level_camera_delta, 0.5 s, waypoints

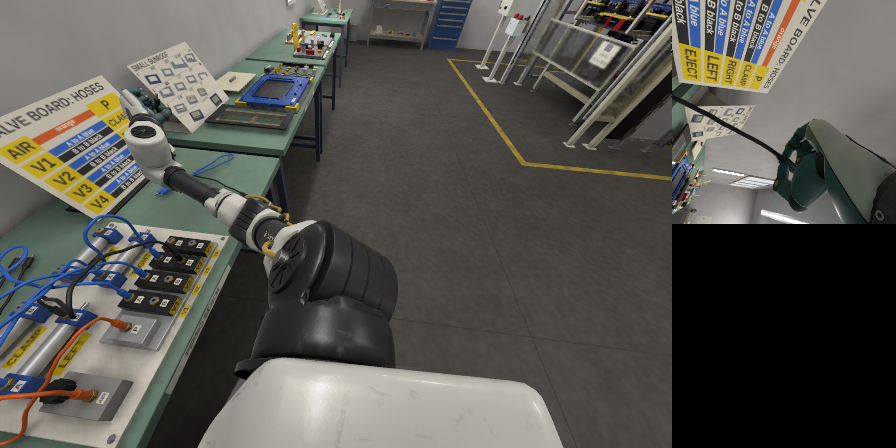R -484 289 677, 14 6 99, -95 -28 15, 1, tips 18 35 105, 19 57 107, 7 45 63, -10 43 56, -22 42 51. Base. Head -85 49. Camera 577, 3 76 65, 100 -4 0

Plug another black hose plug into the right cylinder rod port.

R485479507506489496499t503520489i505481486m500500500r500500500l501499500
